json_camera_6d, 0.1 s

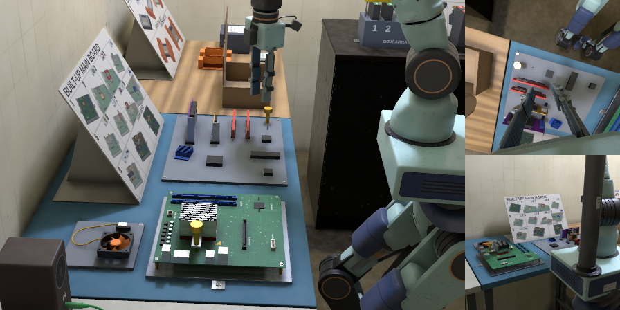R 73 -167 1548, -4 88 47, 50 42 -76, 40. Base. Camera 727, 3 -88 -48
{"arm": {"position": [0.073, -0.167, 1.548], "rotation": [0.866, -0.208, 0.454, 0.498, 0.425, -0.756], "gripper": 0.040}, "base": [0.000, 0.000, 0.000]}

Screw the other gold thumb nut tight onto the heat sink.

{"arm": {"position": [0.086, -0.180, 1.599], "rotation": [0.764, -0.282, 0.581, 0.644, 0.391, -0.657], "gripper": 0.040}, "base": [0.000, 0.000, 0.000]}
